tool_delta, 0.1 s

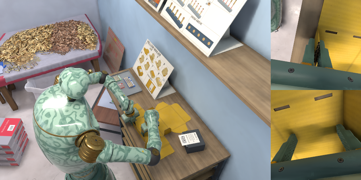R 37 1329 908, -7 99 12, -88 0 -48, 85. L -72 1318 980, 12 99 7, 86 -14 49, 8. Base. Camera 1346, -3 71 70, 100 4 0

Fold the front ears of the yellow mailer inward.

R505496474500499500460 L500500501500500501499 B500500500
